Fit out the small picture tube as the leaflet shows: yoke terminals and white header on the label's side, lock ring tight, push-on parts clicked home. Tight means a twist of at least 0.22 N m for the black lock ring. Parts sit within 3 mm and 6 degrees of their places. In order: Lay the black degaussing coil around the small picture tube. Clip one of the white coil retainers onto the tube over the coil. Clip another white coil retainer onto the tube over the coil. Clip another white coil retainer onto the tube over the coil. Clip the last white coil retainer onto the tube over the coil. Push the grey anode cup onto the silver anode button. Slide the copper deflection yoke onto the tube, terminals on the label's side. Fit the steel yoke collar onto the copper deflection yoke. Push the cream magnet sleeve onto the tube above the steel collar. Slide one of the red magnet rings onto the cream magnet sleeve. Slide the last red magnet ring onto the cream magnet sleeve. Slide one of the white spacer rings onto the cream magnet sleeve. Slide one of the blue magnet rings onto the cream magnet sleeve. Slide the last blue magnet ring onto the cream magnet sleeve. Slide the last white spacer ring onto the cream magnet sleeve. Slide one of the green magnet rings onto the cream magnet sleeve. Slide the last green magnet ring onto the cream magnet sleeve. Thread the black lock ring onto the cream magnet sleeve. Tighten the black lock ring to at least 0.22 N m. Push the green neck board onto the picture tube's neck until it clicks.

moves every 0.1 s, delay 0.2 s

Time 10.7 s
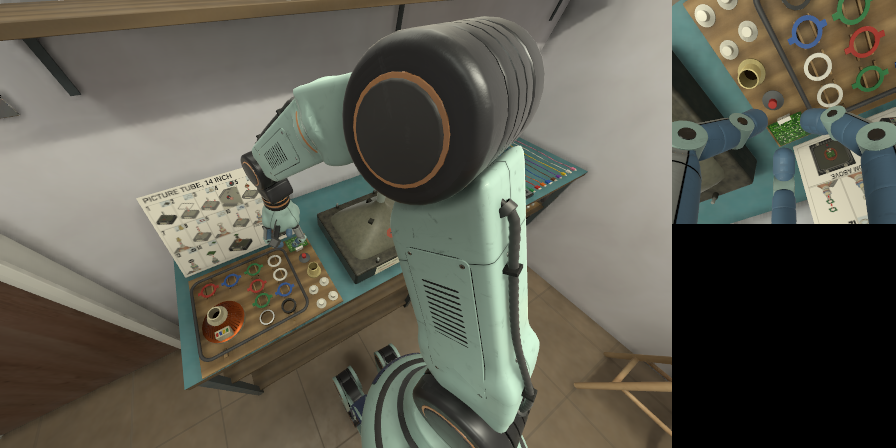C551 R465630344500600500412500548030t500477646i520511646m480511646e515519292

R500548499
R500547499
R500545499
R500538500
R500527500
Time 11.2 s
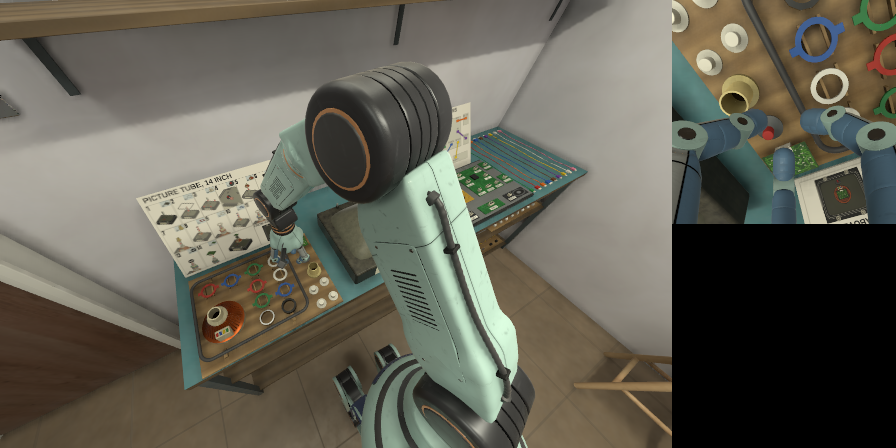C551 R465654343500600500412501548030t500477646i520511646m480511646e507527301

R500517500
R500508500
hold
hold
hold
